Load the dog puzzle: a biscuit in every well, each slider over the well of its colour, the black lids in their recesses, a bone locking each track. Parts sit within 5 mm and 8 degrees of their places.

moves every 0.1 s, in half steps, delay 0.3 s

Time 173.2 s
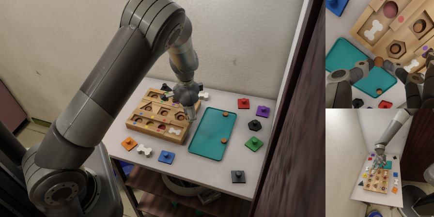C546 R498701437500600502466498594018t500476675i530603673m500517677r470598675e490558371

R424500507502466504500
R424500507502466504500i500496502
R426502506503464501500
R429508507503466501500
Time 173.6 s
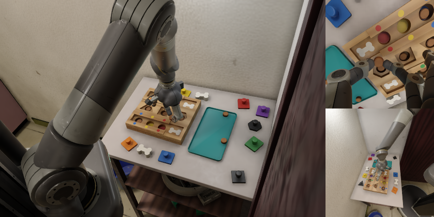C546 R483701438498600502444497583018t500476675i530600674m500517677r470594676e486556373

R437514505501472502500
R453522505501478502500i500498501
R468530504501484502500
R484526500
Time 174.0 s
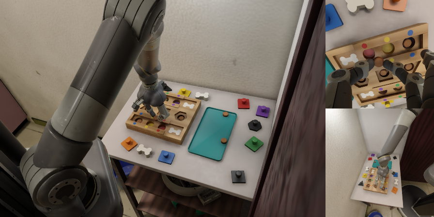C546 R468703440496600503425495566018t500476675i530597676m500517677r470594676e482556378

R497518499
R500508500
hold
R500500500
